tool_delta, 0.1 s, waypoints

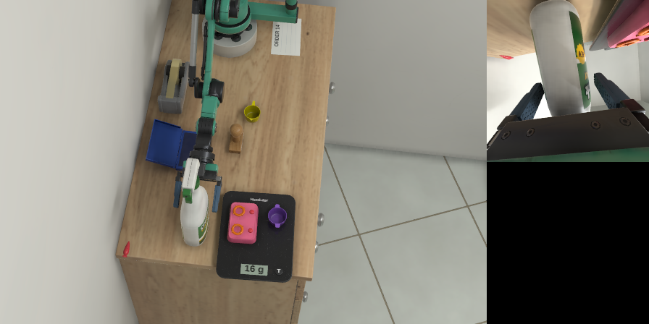R -94 1615 831, -12 35 -93, 99 0 -12, 76. Camera 1698, 1 86 50, 100 -1 0

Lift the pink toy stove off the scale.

R509500453499500501500
